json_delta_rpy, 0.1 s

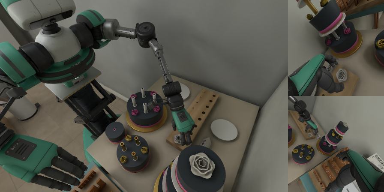R 519 -294 314, 1 0 -100, 91 41 1, 96, tips 15 -12 123, 21 106 124, 4 106 125, -13 107 122, -28 104 102. L 672 72 79, 0 0 -100, -88 48 0, 62, tips 15 -8 125, 24 -85 125, 6 -85 125, -10 -40 65, -21 -39 59. Base. Camera 796 -237 678, -49 50 -71, 78 62 -11

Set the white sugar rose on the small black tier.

{"left": {"position": {"x": 0.3, "y": 0.1, "z": -7.6}, "grip": 0.62, "thumb": {"thumb_x": -0.1, "thumb_y": -2.6, "thumb_z": 0.3}, "index": {"index_x": 0.1, "index_y": 3.5, "index_z": 0.1}, "middle": {"middle_x": -0.3, "middle_y": 2.7, "middle_z": 0.0}}}
